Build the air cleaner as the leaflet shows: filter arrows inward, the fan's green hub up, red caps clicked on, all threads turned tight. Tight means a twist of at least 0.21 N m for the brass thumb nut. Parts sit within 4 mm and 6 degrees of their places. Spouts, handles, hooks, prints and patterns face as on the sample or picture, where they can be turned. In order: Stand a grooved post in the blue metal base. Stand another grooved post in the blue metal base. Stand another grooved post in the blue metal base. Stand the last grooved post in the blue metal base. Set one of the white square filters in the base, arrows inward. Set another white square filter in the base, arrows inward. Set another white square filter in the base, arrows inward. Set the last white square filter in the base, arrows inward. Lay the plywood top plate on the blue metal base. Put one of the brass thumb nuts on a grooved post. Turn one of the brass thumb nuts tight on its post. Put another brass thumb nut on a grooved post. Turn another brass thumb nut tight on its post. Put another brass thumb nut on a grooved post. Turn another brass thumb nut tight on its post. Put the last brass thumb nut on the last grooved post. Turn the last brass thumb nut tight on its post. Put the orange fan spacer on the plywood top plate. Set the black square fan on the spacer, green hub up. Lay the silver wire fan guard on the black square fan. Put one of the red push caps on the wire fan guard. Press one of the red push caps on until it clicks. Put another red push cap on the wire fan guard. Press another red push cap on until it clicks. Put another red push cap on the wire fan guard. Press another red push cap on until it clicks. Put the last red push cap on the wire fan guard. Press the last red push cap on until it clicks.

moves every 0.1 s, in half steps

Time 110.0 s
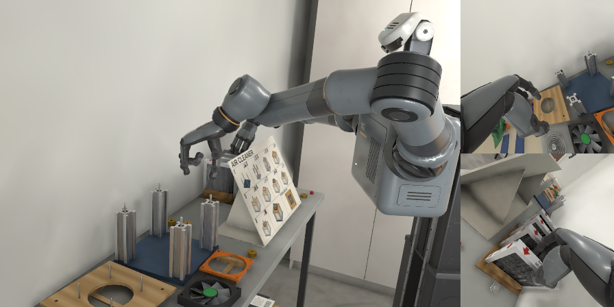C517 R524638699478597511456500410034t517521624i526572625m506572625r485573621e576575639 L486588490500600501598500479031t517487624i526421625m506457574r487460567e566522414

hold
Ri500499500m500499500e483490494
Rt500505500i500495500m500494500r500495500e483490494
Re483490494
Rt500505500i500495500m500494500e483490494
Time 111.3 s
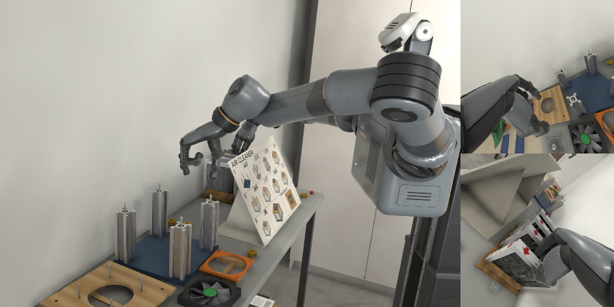C517 R524638699478597511456500410016t517527624i525560625m506560625r486559622e576575639 L486588490501600501598500479031t517487624i526421625m506457574r487460567e566522414

Ri500495498r500498499e483490494
Rr500497499e483490494
R500500500500502500500m500496498e483490494
Rt502513497r500497499
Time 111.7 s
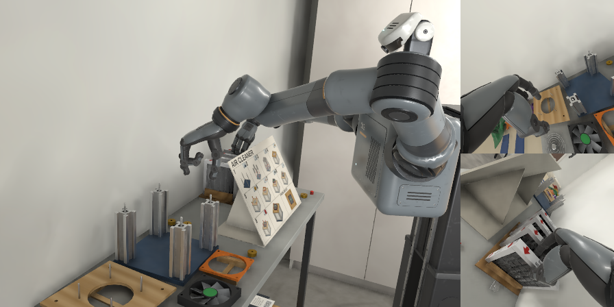C517 R524638699477597511456500410015t516528624i525560624m506560625r486559622e575574638 L486588490500600501598500479031t517487624i526421625m506457574r487460567e566523414

hold
hold
R500500500500500500500
hold
hold
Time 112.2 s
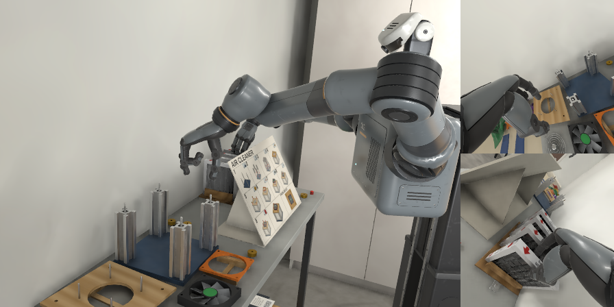C517 R524638699477597512456501410015t517528624i525560624m506560625r486559621e574574638 L486588490500600501598500479031t517487624i526421625m506457574r487460567e566523414

hold
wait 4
R498498498498500500500e518512504
R498490500e537522511
R500482504500500500500e529512507
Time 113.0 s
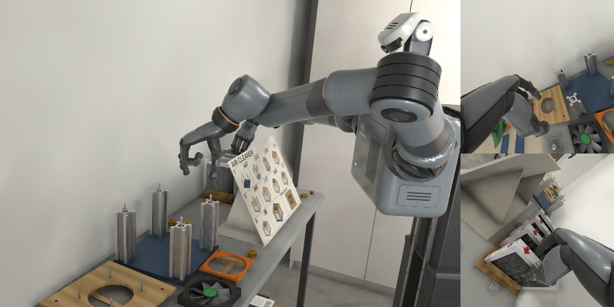C517 R523638699478597511456500410015t517528624i525560624m506560625r486559621e578576639 L486589490501600501598500479031t517487624i526421625m506457574r487460567e566523414

R502476504e515500507
R500470500e519498508
R500464498e525500512
R500458500
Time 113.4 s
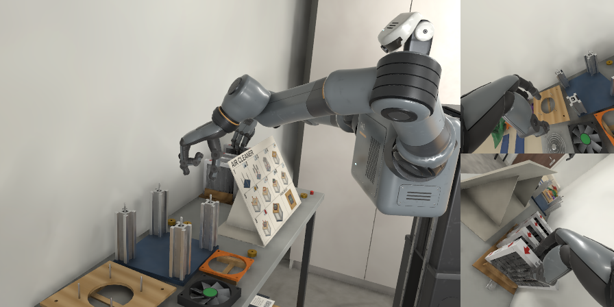C517 R523631699478597511457501410015t517528624i525560624m506560625r486559621e583576641 L486588490501600501598500479031t517487624i526421625m506457574r487460567e566522414

R500460500
R500474500
hold
hold
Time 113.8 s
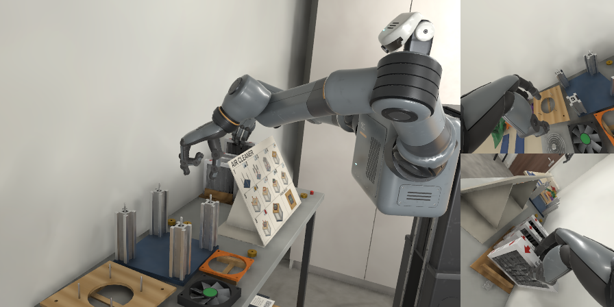C517 R523626699478597511456500410015t518529624i525561625m506560625r486558621e585575642 L486588490501600501598500479031t517487624i526421625m506457574r487460567e566522414

R500500500
hold
hold
Rt500513496r500497499
R502500498
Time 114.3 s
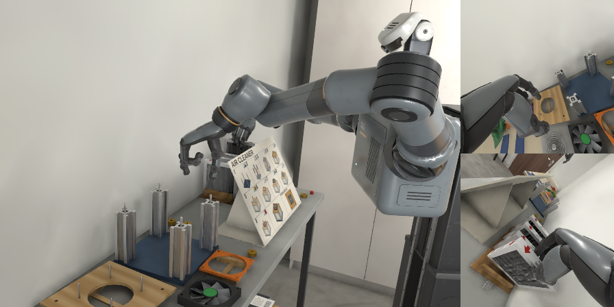C517 R523626699477597511456500410015t518529624i525561625m506560625r486558621e585575642 L486588490501600501598500479031t517487624i526421625m506457574r487460567e566522414

hold
R502498500
hold
hold
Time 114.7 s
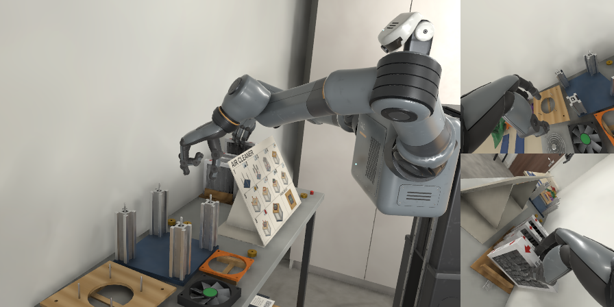C517 R524626699477597511456500410015t518529624i525561625m506560625r486558621e586575642 L486588490501600501598500479031t517487624i526421625m506457574r487460567e566522414

R500480500
R500458500t499512497
R500432500
R502414498
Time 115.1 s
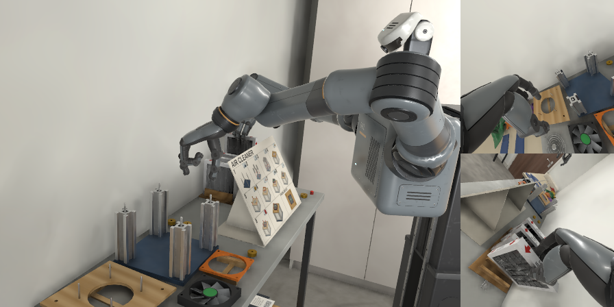C517 R524618699478597511456500410015t517529624i525561625m506560625r486558621e587572643 L486588490501600501598500479031t517487624i526421625m506457574r487460567e566522414

R500400496
R497398492500498500500
R490404477500494500500
R480414458500488500500
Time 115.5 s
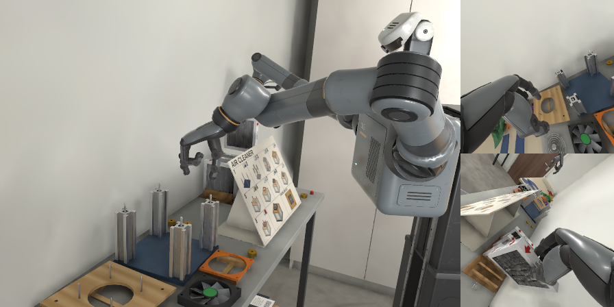C517 R523599698477597511457501410015t517529624i525561624m506560624r486558621e586565643 L486588490500600501598500479031t517487624i526421625m506457574r487460567e566522414

R472438436500480500500e514492505
R464462419500476500500e523496508
R459486407498474500500e519506506
R457496406498472500500e506512501
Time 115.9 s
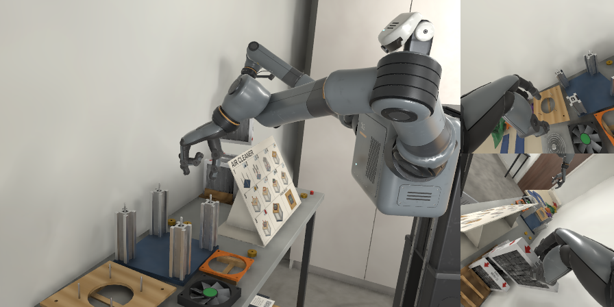C517 R515587680476597508474501403015t517529624i525561624m506560624r486558621e590564644 L486588490500600501598500479031t517487624i526421625m506457574r487460567e566523414

R455502406498472500500e498504498
R455502406498472500500e488506499
R455502406498472500500e475512494
R455500406498470500500e469514491
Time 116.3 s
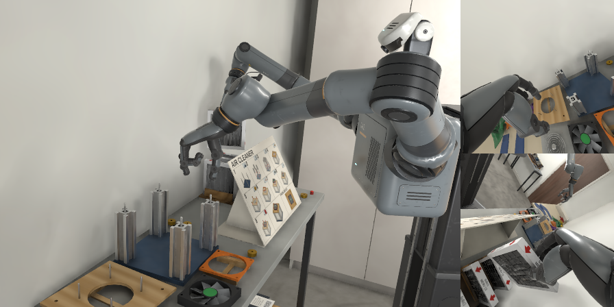C517 R506587660476597502495501400015t517529624i525561624m506560624r486558621e588566643 L486588490501600500598500479031t517487624i526421625m506457574r487460567e566523414

R457500406498470500500e467500491
R457500406498472500500
R457500406498472502500
R457500406500472502500e454502482
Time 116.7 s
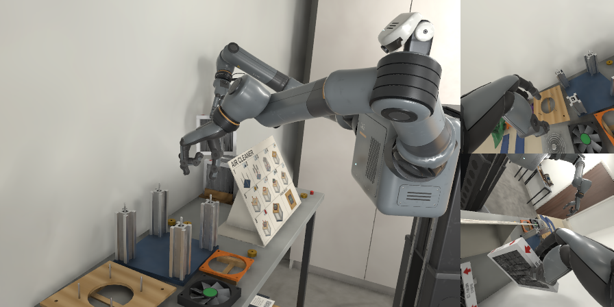C517 R496587639476597496517500401015t517529624i525561624m506560624r486558621e579568640 L486588490500600500598500479031t517487624i526421625m506457574r487460567e566522414

R461500403500472500500e460494482
R469498402498472500500e458496480
R477500400498472500500e460500480
R483498399500472500500e466502479
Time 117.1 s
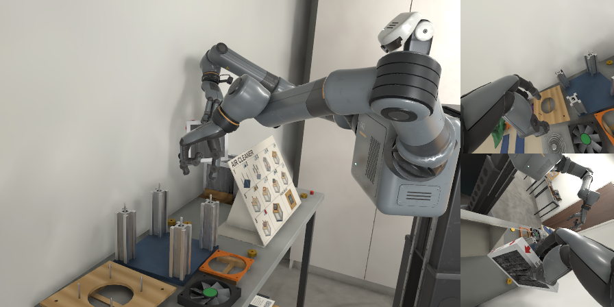C517 R489587617477597491538500407015t517529624i525561624m506560624r486558621e570567636 L486588490501600501598500479031t517487624i526421625m506457574r487460567e566522414

R489500399500472500500e468504479
R493498398498472502500e470494481
R497500398498472500500e470496479
R499500398500472500500
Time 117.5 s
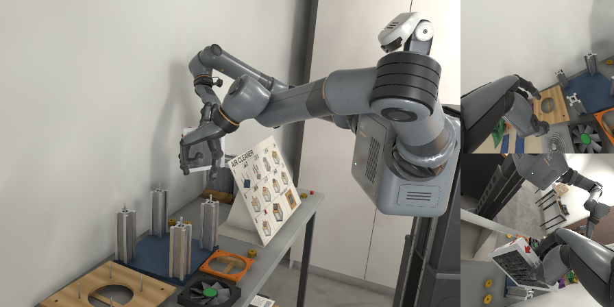C517 R487587595480597486556500417015t517529624i525561624m506560624r486558621e562566631 L486588490501600500598500479031t517487624i526421625m506457574r487460567e566522414

R496498396500472500500
R496498396498472500500e458490464
R496500396498472500500t498512497i500495499m500496498r500497498e458486460
R497500398500472500500e455494452
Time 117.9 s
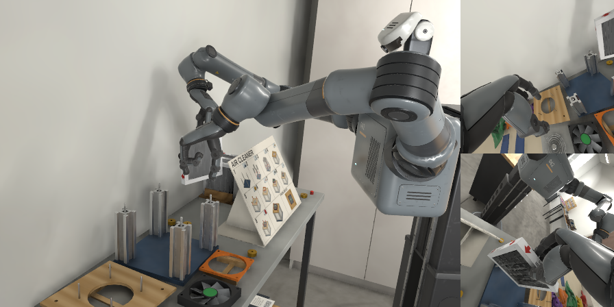C517 R487587572483597482573500431015t517529624i525561625m506560624r486558621e553565623 L486588490501600501598500479031t517487624i526421625m506457574r487460567e566522414

R499500398500472500500e455490448
R497498398498474500500e457482444
R496498396498474500500m500496499r500499499e456488436
R497502400500474500500e457496428
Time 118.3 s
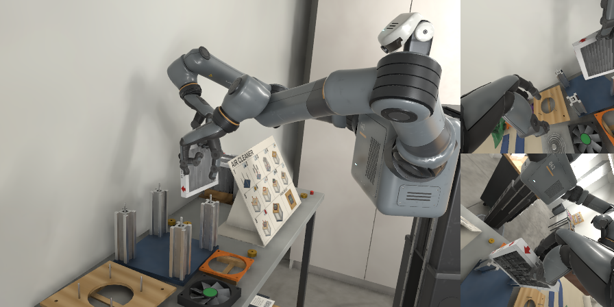C517 R486587549488597478585499448015t516528624i525560625m506560624r486558620e543563609 L486588490500600500598500479031t517487624i526421625m506457574r487460567e566522414

R499520420500478500500e468506439
R499538442498484502500e482512461
R499544472498492502500e492516483
R499536494e500516498
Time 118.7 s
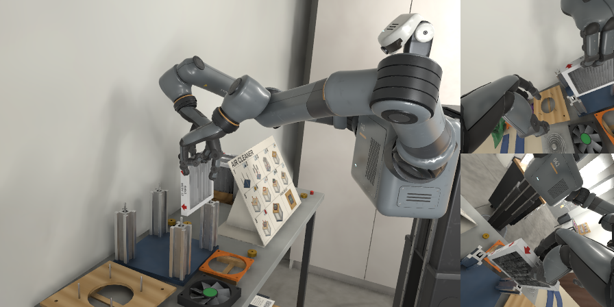C517 R486594535490597477591500459015t516529624i525560625m506560625r486559620e538565600 L486588489500600501598500479031t517487624i526421625m506457574r487460567e566523414

R502522504500500500500e502510504
Rt501512497m500495498r500498499e500508500
hold
hold
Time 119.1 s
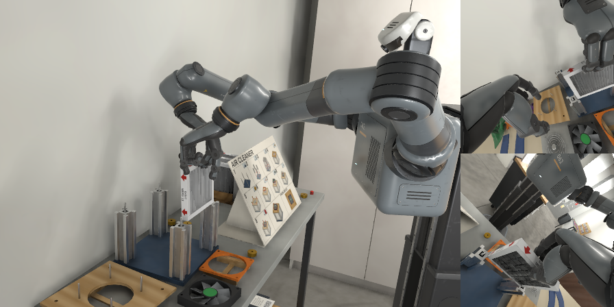C517 R486597536490597477591500459015t516529624i525560625m506560625r486559620e538567600 L486588490501600500598500479031t517487624i526421625m506457574r487460567e566522414

R500500502498506504500
R501498508495514507500
R501498512493520509500
R501498514493524511500
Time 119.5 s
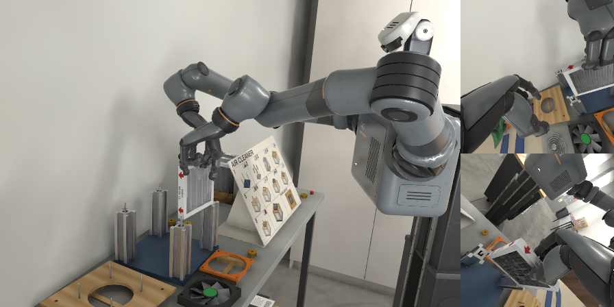C517 R486597537484596475587502451015t516529624i525560625m506560624r486559620e540568605 L486588490501600501598500479031t517487624i526421625m506457574r487460567e566522414

R501498510493520509500
R501500506495514507500r500499500
R500506502
R500512500
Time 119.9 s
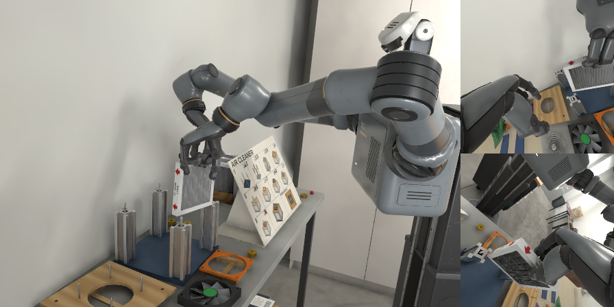C517 R486597539476594474581505442015t516529624i525560625m506560624r486559620e544570611 L486588490501600501598500479031t517487624i526421625m506457574r487460567e566522414

R498514500
R498512500e500496502
R496508502500498500500e498496498
R495506507500494500500
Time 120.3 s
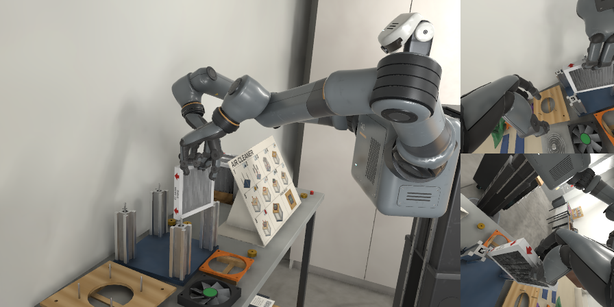C517 R485599538476594474581505442015t516529624i525560625m506560624r486559620e544570611 L486588490501600501598500479031t517487624i526421625m506457574r487460567e566523414

R501506506500486500500
R509506505500478500500
R512506503502474498500
R514506503502476498500
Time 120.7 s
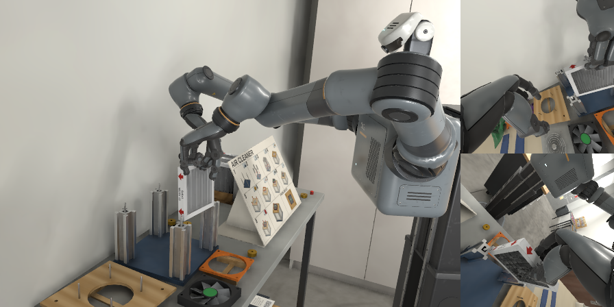C517 R486599539480593471589505454015t515529624i525560625m506560624r486559620e542570609 L486588490500600501598500479031t517487624i526421625m506457574r487460567e566522414

R510510501502482498500t503512497
R506514501504488498500
R504514502504492500500
R502510500502496500500
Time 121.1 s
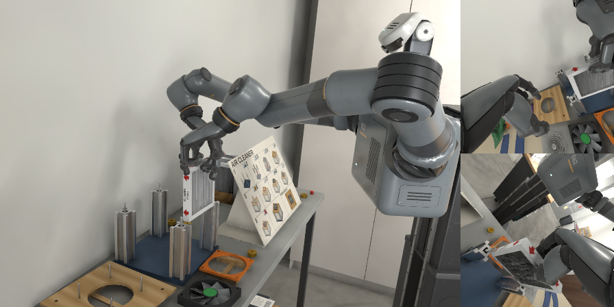C517 R488601538484594470593505464012t516530623i525560625m506558624r486559620e541570607 L486588490501600501598500479031t517487624i526421625m506457574r487460567e566522414

R498508500502502500500
R496508500502506498500
R498508500502504498500
R500508500502498500500
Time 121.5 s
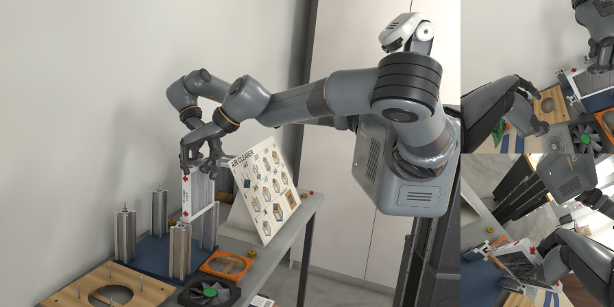C517 R487601538484594471592504462012t516530623i525560625m506558624r486559620e541571606 L486588490500600501598500479031t517487624i526421625m506457574r487460567e566522414

hold
hold
hold
R500492502502500500500
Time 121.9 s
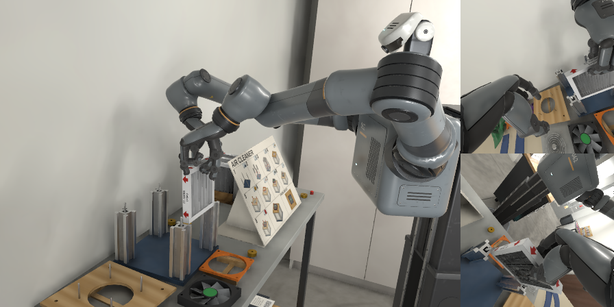C517 R487602537484594471593505463012t516530623i525560625m506558624r486559620e541571606 L486588490500600501598500479031t517487624i526421625m506457574r487460567e566522414

R500482500502498502500t503511497i500495498
R498482496505496506500
R497488494505496510500
R499494494
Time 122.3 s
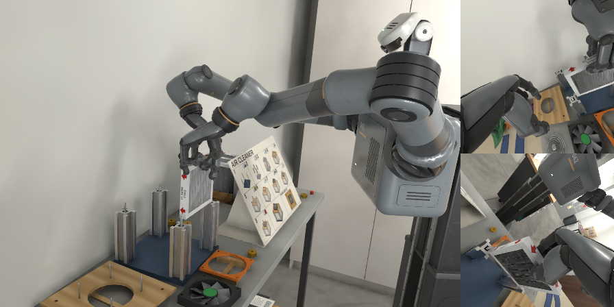C517 R487599537481595474593509465012t517531623i525560625m506558624r486559620e540569605 L486588490501600501598500479031t517487624i526421625m506457574r487460567e566522414

R502498496
hold
L500500500
hold
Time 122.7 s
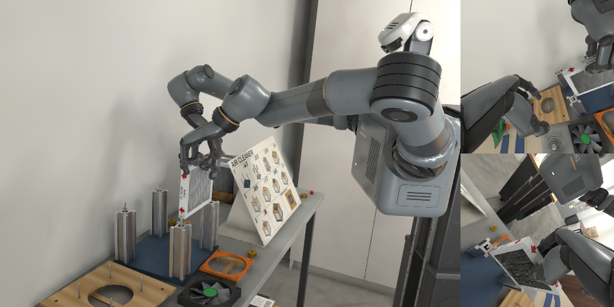C517 R487598537480594474593510465012t517531623i525561625m506558624r486559620e540569605 L486588490501600501598500479031t517487624i526421625m506457574r487460567e566522414

hold
R502498496502506498500
R505498493504512496500
R509500489505518493500t500510498i500493498m500496499e500494502 L500500502
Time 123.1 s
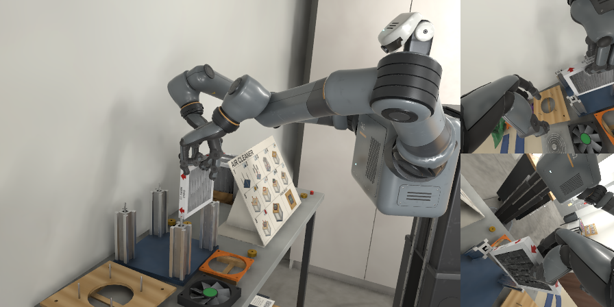C517 R487598536480595475592509463012t517531623i525561625m506558624r486559620e540569605 L486588490501600501598500479031t517487624i526421625m506457574r487460567e566522414

R509500487505522491500e500494502
R507498487503518492500e500498500
R505500491501514494500e502500504
R504506496
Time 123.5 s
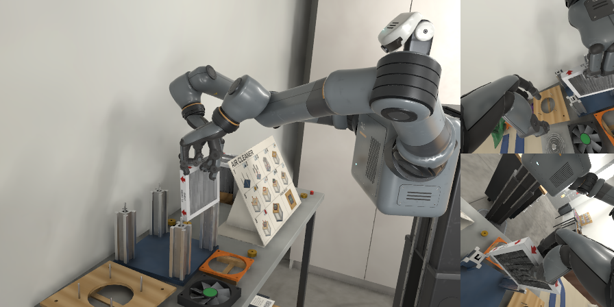C517 R489599534483597481586505449012t516531623i525560625m506558624r486559620e540568605 L486588490501600501598500479031t517487624i526421625m506457574r487460567e566522414

R502512500
R502514500
R502512500
R504506498500498500500
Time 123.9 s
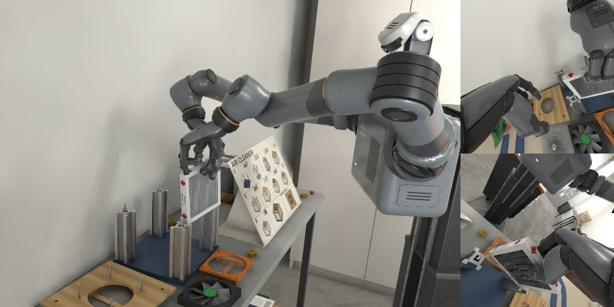C517 R489601533483597481586505449012t516531623i525560625m506558624r486559620e541569606 L486588490501600501598500479031t517487624i526421625m506457574r487460567e566522414

R504502498500494500500
R498500498500484500500
R488502501500478500500
R482502504500476500500
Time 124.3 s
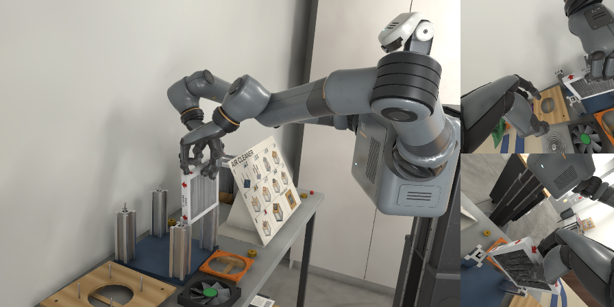C517 R489602533485597480590505458012t516531623i525560625m506558625r486559620e539569603 L486588490500600501598500479031t517487624i526421625m506457574r487460567e566522414

R480502504500476500500
R486504503498482502500e492488483
R492506505498490502500e498484496
R497506506498494502500e500488502
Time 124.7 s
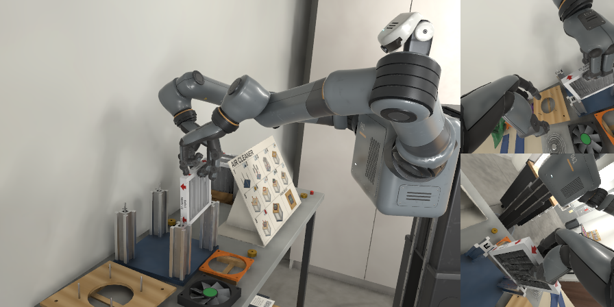C517 R485603534488597477595505470012t516531623i525560625m506558625r486559620e537567598 L486588490501600501598500479031t517487624i526421625m506457574r487460567e566522414

R498504504498494500500e500490500
R502504502498502500500
R506504501500508500500
R504504502500504502500
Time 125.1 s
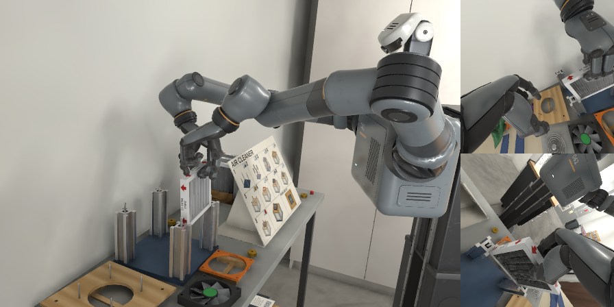C517 R486604534487596476595505470012t516531623i525560625m506558625r486559620e538566600 L486588490501600501598500479031t517487624i526421625m506457574r487460567e566523414

R500504504498498502500
hold
R500500500500498500500
hold
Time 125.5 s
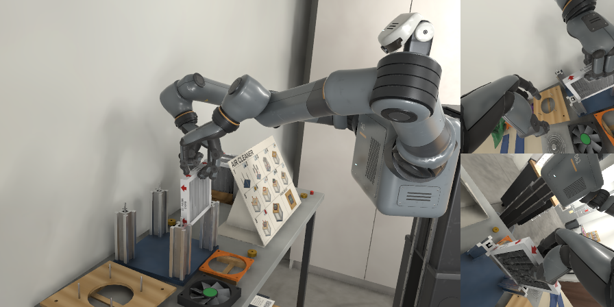C517 R486604535487596475595506470012t516531623i525560625m506558625r486559620e538566600 L486588490500600501598500479031t517487624i526421625m506457574r487460567e566523414

hold
R503506506496500500500
R505516512492500503500
R505530514492500505500
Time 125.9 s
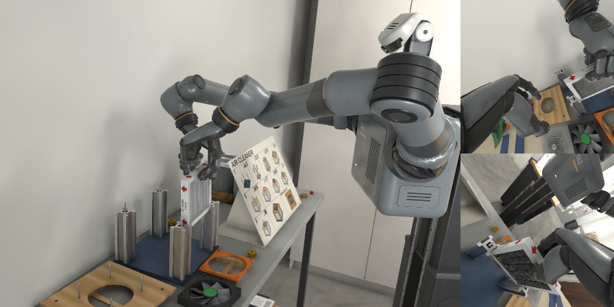C517 R486606536486595473595506471012t516531623i525560625m506558625r486559620e539568602 L486588490501600501598500479031t517487624i526421625m506457574r487460567e566523414

R503542510494500503500
R502558504
R500568500
R500574500
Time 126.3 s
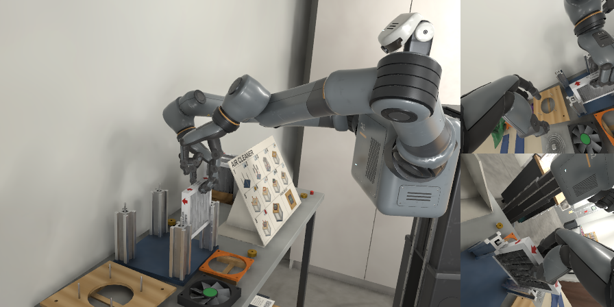C517 R487618537485594470595506470012t516531623i525560625m506558625r486559620e541574604 L486588490501600501598500479031t517487624i526421625m506457574r487460567e566523414

R500574500e504528496
R500572502e504524496
R500568500e503524494
R500556500e506524495
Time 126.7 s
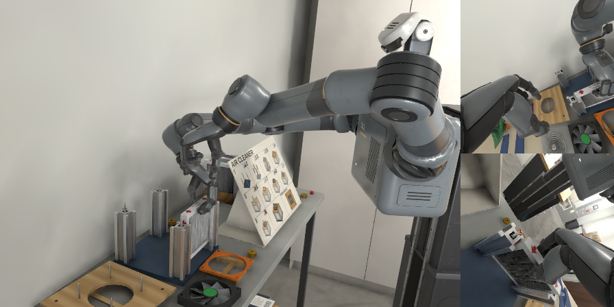C517 R487632537485594470595506470012t516531623i525560625m506558625r486559620e541580603 L486588490501600501598500479031t517487624i526421625m506457574r487460567e566522414

R500538500e502514496
R500520500
hold
hold
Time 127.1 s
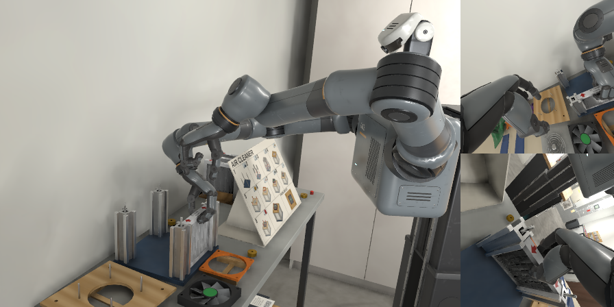C517 R487639537485594470595506470012t516531623i525560625m506558624r486559620e542582602 L486588490500600501598500479031t517487624i526421625m506457574r487460567e566523414

hold
Rt502507498i500495498m500497498
Rt501502500i500498500m500499500
Rt500499500i500501500m500501500r500501500
Rt500499500i500501500m500502500r500502500
Rt500498500i500502500m500502500r500503500
Rt500498500i500503500m500503500r500503500
Rt500495500i501506500m500507500r499506500
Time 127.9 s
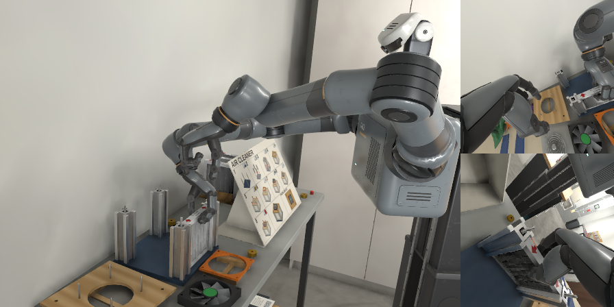C517 R487639537485594470595506470018t517528624i525563625m506561625r486562620e542582602 L486588490501600501598500479031t517487624i526421625m506457574r487460567e566523414

Rt500492500i501509500m500511500r499510501
Rt500494500r499509501
hold
Rr500503500
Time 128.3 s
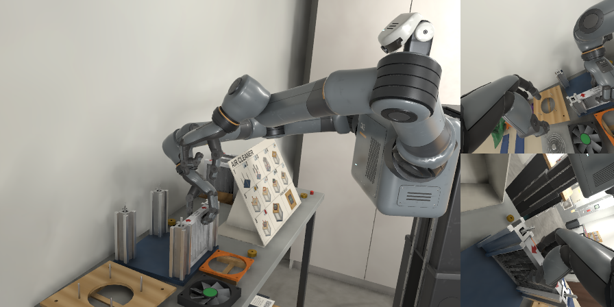C517 R487639537485594470595506470034t517522624i526572625m506572625r485572621e542582602 L486588490501600501598500479031t517487624i526421625m506457574r487460567e566523414

hold
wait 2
R502480500
R502458504
R504440518500506500500
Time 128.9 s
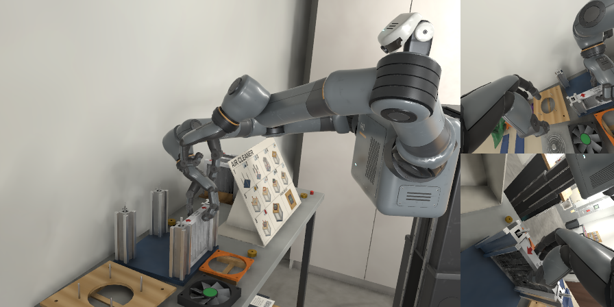C517 R487635537485594470595506470034t517521624i526572625m506572625r485572621e542581603 L486588490501600501598500479031t517487624i526421625m506457574r487460567e566523414

R507432537500514500500
R514434561500520500500
R517438581500526498500e543470572
R520440587500528496500e549464572
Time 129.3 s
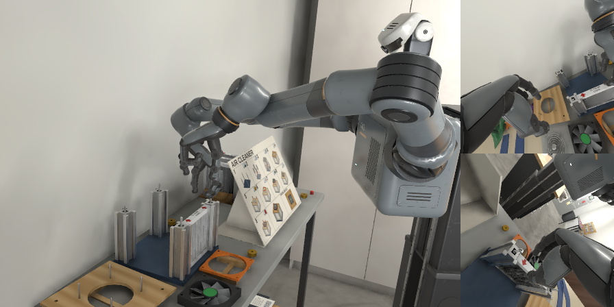C517 R489621549481594473590506457034t517521624i526572625m506572625r485572621e548575616 L486588490501600501598500479031t517487624i526421625m506457574r487460567e566522414

R520440585502528498500
R520442585502528498500
R520442585500528498500
R520446587500528498500
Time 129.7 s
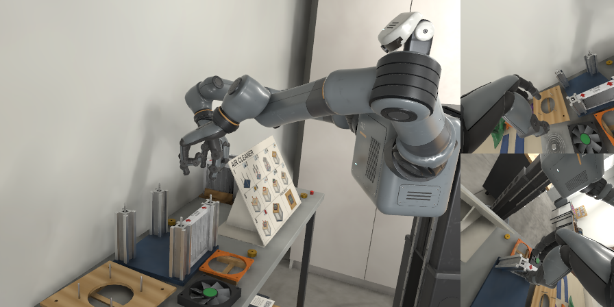C517 R493608568476595478578505438034t517521624i526572625m506572625r485572621e561567630 L486588490501600501598500479031t517487624i526421625m506457574r487460567e566522414

R520452590502530496500e562460542 Le500502500
R521462594502532496500e564460538
R519472599500534498500e572464536
R521486600500534498500e571466530
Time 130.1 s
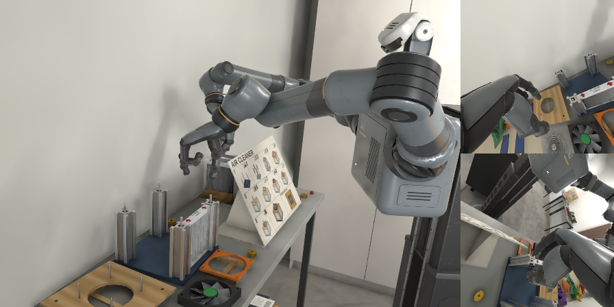C517 R498599589474595485561504421034t517521624i526572625m506572625r485572621e575559639 L486588490501600501598500479031t517487624i526421625m506457574r487460567e566522414

R522494602500534498500e564464522
R524500602500534496500
R522500602500534498500
R522500602500534498500
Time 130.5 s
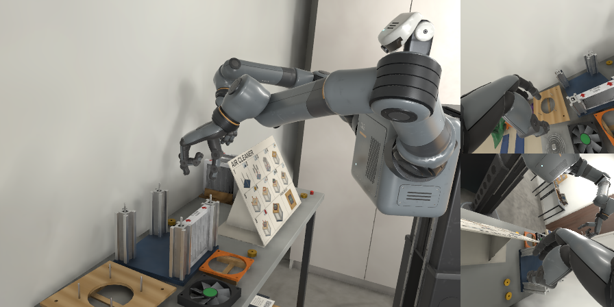C517 R502599612472596491539503408034t517521624i526572625m506572625r485572621e590552643 L486588490501600501598500479031t517487624i526421625m506457574r487460567e566523414

R522500602500534498500
R521504600500534498500
R521508600500534498500
R521518600500532498500
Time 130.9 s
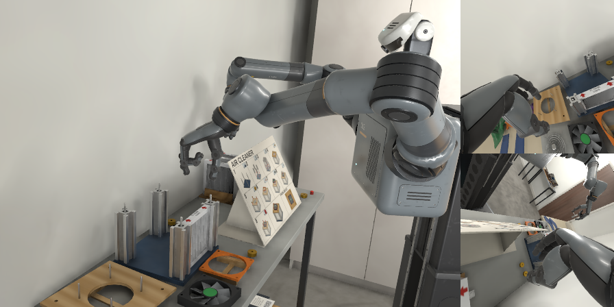C517 R507600634472596498514502401034t517521624i526572625m506572625r485572621e599546643 L486588490501600501598500479031t517487624i526421625m506457574r487460567e566523414

R521528598500532498500
R519540595500532498500
R518548591500530498500
R518552589500530498500
